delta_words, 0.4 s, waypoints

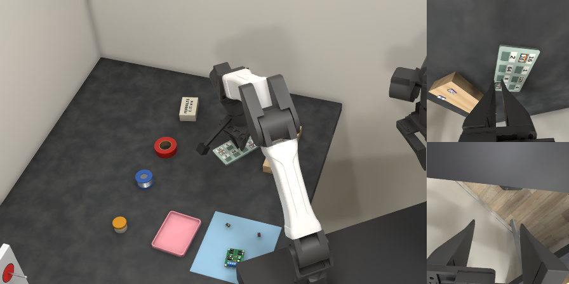R 438 1282 1078, 8 99 -8, -95 5 -32, 75. L -24 1371 1229, 22 95 24, -74 0 67, 11. Camera 2192, -5 74 67, 100 7 0

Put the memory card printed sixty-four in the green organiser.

R left 1 tipaway 0 L left 12 down 9 away 1 tipaway 3 cw 9 tipright 3 close 1
